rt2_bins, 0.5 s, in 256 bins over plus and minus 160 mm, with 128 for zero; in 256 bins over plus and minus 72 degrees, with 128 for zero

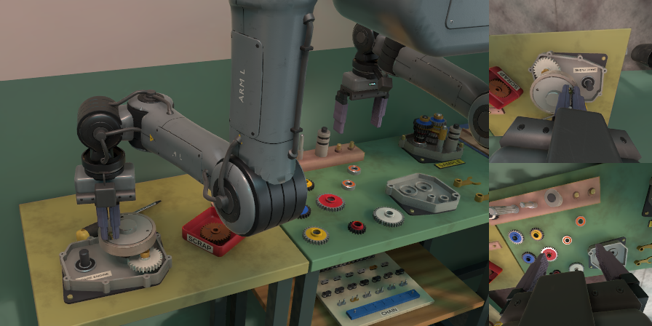R 429 -220 156, 0 0 -100, 0 -100 0, 94. L 302 383 97, 0 0 -100, 22 98 0, 8. Base. Camera -480 511 682, 78 -38 -50, -41 -91 5

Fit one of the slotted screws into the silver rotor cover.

0 128 128 128 128 128 128 0 128 128 131 128 128 128 236 128 128 128
